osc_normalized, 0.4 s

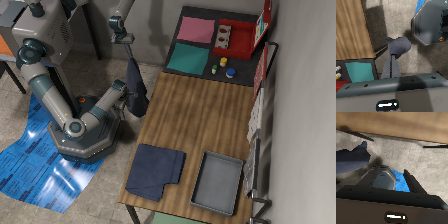R 509 -173 832, -1 2 -100, -3 -100 -2, 89. L 456 161 975, 19 -1 -98, -98 0 -19, 2. Base. Camera 1029 -1123 2436, -14 53 -84, 97 22 -2

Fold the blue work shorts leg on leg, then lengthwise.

[-0.019, -0.055, 0.020, 0.108, 0.022, -0.094, -0.34, -0.009, 0.014, 0.088, -0.056, 0.056, 0.359, 1.00, 0.000, 0.000, 0.000]
